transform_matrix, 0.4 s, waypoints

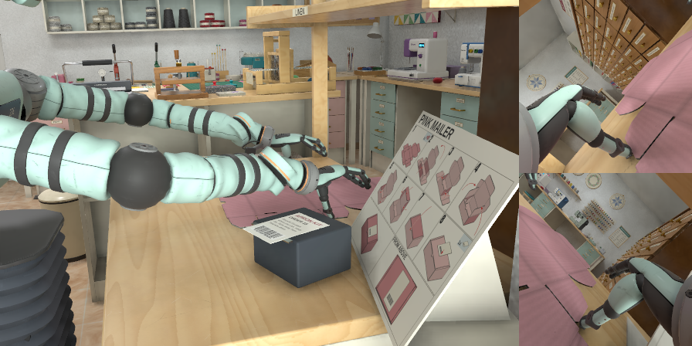R 801 -69 818, 54 16 -83, 79 23 56, 81, tips 13 -8 103, 18 88 105, 3 89 106. L 809 256 817, 54 -13 -83, -81 20 -55, 81, tips 13 11 102, 18 -89 104, 3 -90 105. Base. Camera 458 -1001 1142, 17 95 -26, 98 -18 -3
right matrix: -0.279 0.794 0.540 0.801 0.960 0.229 0.161 -0.069 0.004 0.564 -0.826 0.818; gripper: 0.081; thumb: 0.013 -0.008 0.103; index: 0.018 0.088 0.105; middle: 0.003 0.089 0.106
left matrix: -0.237 -0.811 0.535 0.809 -0.971 0.195 -0.135 0.256 0.005 -0.552 -0.834 0.817; gripper: 0.081; thumb: 0.013 0.011 0.102; index: 0.018 -0.089 0.104; middle: 0.003 -0.090 0.105
base: 0.000 0.000 0.000

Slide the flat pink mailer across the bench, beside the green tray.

right matrix: -0.259 0.805 0.535 0.781 0.966 0.213 0.147 -0.079 0.005 0.555 -0.832 0.816; thumb: 0.012 -0.007 0.103; index: 0.018 0.089 0.105
left matrix: -0.246 -0.809 0.533 0.802 -0.969 0.202 -0.140 0.247 0.005 -0.551 -0.834 0.815; thumb: 0.014 0.009 0.103; index: 0.018 -0.089 0.105; middle: 0.003 -0.089 0.105
